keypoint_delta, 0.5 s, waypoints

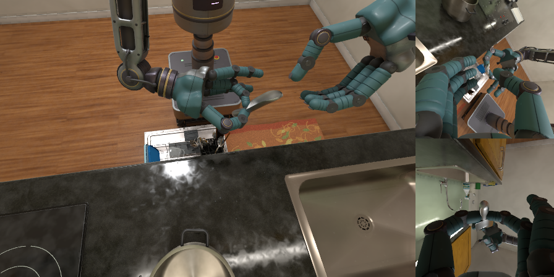R 140 498 354, 96 23 -18, 17 6 98, 9, tips 0 -23 206, 37 124 232, 0 15 210, -37 124 232. L 257 368 337, -75 60 -27, -64 -59 49, 45, tips 0 38 232, 37 -35 234, 0 -36 234, -37 -36 234. Camera 1499, 2 89 45, 100 -3 0

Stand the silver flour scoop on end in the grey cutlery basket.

R502500500501499508498498490t500512494m500478486r500500500 L500500500497497503503503498t500500500i500500500m500500500r500500500
